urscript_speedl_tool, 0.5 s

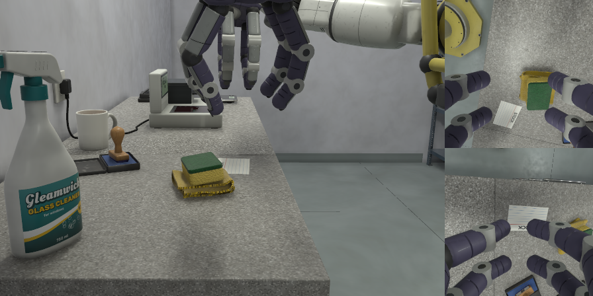R 38 99 1106, 0 94 -34, 8 -34 -94, 22, tips 29 -24 235, 29 24 234, -29 24 235, -29 -24 234. L 34 92 750, 0 97 23, -97 6 -25, 81, tips 29 53 235, 29 -53 235, -29 -53 234, -29 53 235. Camera 291, 0 24 97, 100 0 0

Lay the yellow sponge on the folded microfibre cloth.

halt
